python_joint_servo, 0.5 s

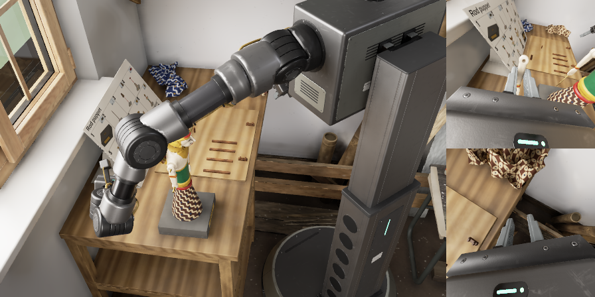R joints 28 22 -70 95 -4 -72 -105, 510 -100 821, 57 0 -82, 0 -100 0, 29. L joints 25 79 -120 58 80 32 -85, 326 635 959, 76 -51 -39, -59 -80 -11, 14. Torso joints 872. Base. Camera -650 837 1941, 63 -36 -69, -53 -85 -5
right.servo_j([0.494, 0.380, -1.227, 1.663, -0.066, -1.265, -1.829])
right.gripper.move(0.029)
left.servo_j([0.433, 1.383, -2.088, 1.020, 1.401, 0.558, -1.479])
left.gripper.move(0.014)
torso.move(0.872)
base.move(0.000, 0.000, 0.000)

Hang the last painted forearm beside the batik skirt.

left.servo_j([-0.208, 1.278, -1.303, 0.849, 1.499, 0.774, -1.347])
left.gripper.move(0.000)
